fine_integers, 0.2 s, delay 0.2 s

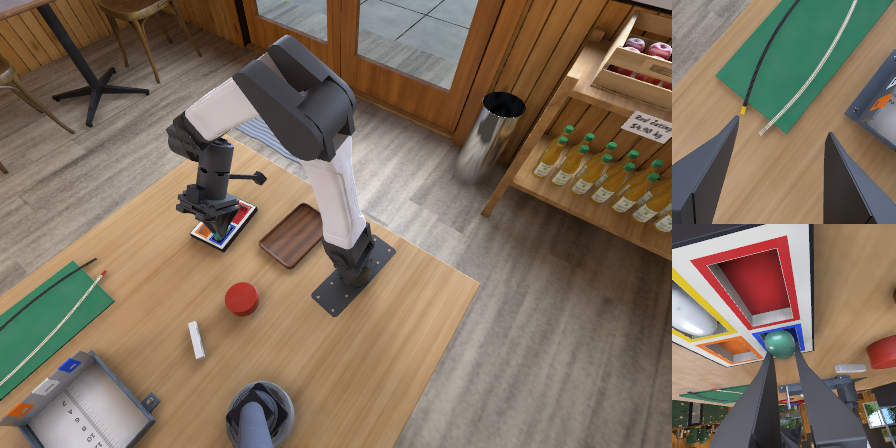R 333 -168 28, -17 59 -79, -97 -26 2, 19. L 332 356 125, 46 -39 -79, -80 -57 -18, 75. Camera -112 -52 633, 37 -41 -83, -74 -67 0
33253,-16810,2829,-21070,16237,7381,1913,33190,35593,12506,25036,-13802,9485,7500

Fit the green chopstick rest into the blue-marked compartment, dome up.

33198,-16761,2794,-21052,16280,7402,3413,33193,35605,12513,25040,-13801,9488,7500
